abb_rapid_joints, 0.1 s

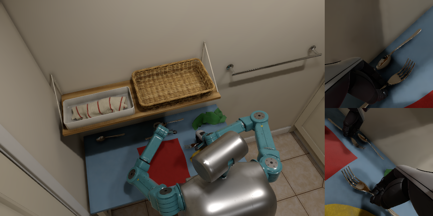R joints 94 30 -99 126 39 -91 101, 467 -75 40, 0 0 -100, 100 -2 0, 2, tips 16 37 125, 21 54 126, 4 55 125. L joints 60 24 -49 94 22 -84 47, 619 140 15, 0 0 -100, -100 -2 0, 10, tips 15 -34 124, 21 -59 126, 4 -59 125. Torso joints 203. Base. Camera -212 324 1386, 59 -15 -79, -29 -96 -3
T_ROB_R: MoveAbsJ [93.7,29.6,-98.9,125.9,39.2,-90.6,100.8], vmax, fine, tool0;
T_ROB_R: g_MoveTo 2.4;
T_ROB_R: Set_thumb [15.8,37.0,125.0];
T_ROB_R: Set_index [21.2,53.6,126.2];
T_ROB_R: Set_middle [4.4,55.1,125.1];
T_ROB_L: MoveAbsJ [59.7,23.8,-48.8,94.3,22.5,-83.6,47.3], vmax, fine, tool0;
T_ROB_L: g_MoveTo 10.5;
T_ROB_L: Set_thumb [15.4,-33.5,124.1];
T_ROB_L: Set_index [21.1,-58.7,125.8];
T_ROB_L: Set_middle [4.3,-59.3,125.3];
Set_torso [203.0];
Set_base [0.0,0.0,0.0];

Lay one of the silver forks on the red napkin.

T_ROB_R: g_MoveTo 0.0;
T_ROB_R: Set_thumb [17.8,51.4,120.4];
T_ROB_R: Set_index [20.2,42.8,122.1];
T_ROB_R: Set_middle [4.6,50.8,123.3];
T_ROB_L: g_MoveTo 2.5;
T_ROB_L: Set_thumb [15.2,-35.9,124.0];
T_ROB_L: Set_index [21.0,-52.2,125.3];
T_ROB_L: Set_middle [4.3,-54.2,125.4];
Set_base [-0.1,0.0,0.0];
